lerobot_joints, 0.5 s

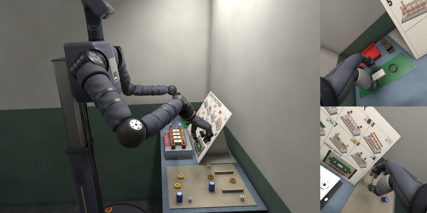R joints 42 41 -64 110 25 -72 58, 525 -139 997, 0 1 -100, 99 11 0, 24, tips 15 27 124, 24 66 125, 6 66 125, -10 40 66, -21 39 60. L joints 2 39 -2 88 38 -52 2, 515 433 898, 0 0 -100, -100 -3 0, 36, tips 15 -21 125, 24 -73 125, 6 -73 125, -10 -40 66, -22 -39 60. Torso joints 867. Base. Camera 369 -1039 1475, -3 95 -32, 100 2 -4
{"right_j1.pos": 42.5, "right_j2.pos": 40.7, "right_j3.pos": -63.6, "right_j4.pos": 110.3, "right_j5.pos": 24.6, "right_j6.pos": -72.4, "right_j7.pos": 57.6, "right_grip.pos": 25, "right_thumb_x.pos": 14.9, "right_thumb_y.pos": 27.5, "right_thumb_z.pos": 124.2, "right_index_x.pos": 24.2, "right_index_y.pos": 66.3, "right_index_z.pos": 125.0, "right_middle_x.pos": 6.1, "right_middle_y.pos": 66.4, "right_middle_z.pos": 125.0, "right_ring_x.pos": -10.0, "right_ring_y.pos": 40.2, "right_ring_z.pos": 66.0, "right_little_x.pos": -21.4, "right_little_y.pos": 38.7, "right_little_z.pos": 59.6, "left_j1.pos": 2.2, "left_j2.pos": 39.3, "left_j3.pos": -2.1, "left_j4.pos": 87.8, "left_j5.pos": 38.0, "left_j6.pos": -52.0, "left_j7.pos": 2.3, "left_grip.pos": 38, "left_thumb_x.pos": 14.9, "left_thumb_y.pos": -21.3, "left_thumb_z.pos": 124.5, "left_index_x.pos": 23.7, "left_index_y.pos": -72.6, "left_index_z.pos": 125.5, "left_middle_x.pos": 6.2, "left_middle_y.pos": -72.8, "left_middle_z.pos": 125.3, "left_ring_x.pos": -10.2, "left_ring_y.pos": -39.9, "left_ring_z.pos": 66.1, "left_little_x.pos": -21.7, "left_little_y.pos": -39.4, "left_little_z.pos": 59.5, "t1.pos": 866.9, "forward.pos": 0.0, "left.pos": 0.0, "turn_left.pos": 0.0}

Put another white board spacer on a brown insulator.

{"right_j1.pos": 37.7, "right_j2.pos": 35.4, "right_j3.pos": -64.5, "right_j4.pos": 93.1, "right_j5.pos": 17.7, "right_j6.pos": -60.7, "right_j7.pos": 58.5, "right_grip.pos": 25, "right_thumb_x.pos": 15.0, "right_thumb_y.pos": 26.9, "right_thumb_z.pos": 124.2, "right_index_x.pos": 24.2, "right_index_y.pos": 67.2, "right_index_z.pos": 125.0, "right_middle_x.pos": 6.1, "right_middle_y.pos": 66.4, "right_middle_z.pos": 125.0, "right_ring_x.pos": -10.0, "right_ring_y.pos": 40.2, "right_ring_z.pos": 65.6, "right_little_x.pos": -21.2, "right_little_y.pos": 38.7, "right_little_z.pos": 59.7, "left_j1.pos": 2.1, "left_j2.pos": 39.3, "left_j3.pos": -2.0, "left_j4.pos": 88.0, "left_j5.pos": 37.9, "left_j6.pos": -52.1, "left_j7.pos": 2.4, "left_grip.pos": 38, "left_thumb_x.pos": 14.9, "left_thumb_y.pos": -21.0, "left_thumb_z.pos": 124.7, "left_index_x.pos": 23.7, "left_index_y.pos": -72.7, "left_index_z.pos": 125.5, "left_middle_x.pos": 6.2, "left_middle_y.pos": -72.5, "left_middle_z.pos": 124.5, "left_ring_x.pos": -10.3, "left_ring_y.pos": -40.2, "left_ring_z.pos": 65.5, "left_little_x.pos": -21.2, "left_little_y.pos": -39.5, "left_little_z.pos": 59.3, "t1.pos": 867.2, "forward.pos": 0.0, "left.pos": 0.0, "turn_left.pos": 0.0}
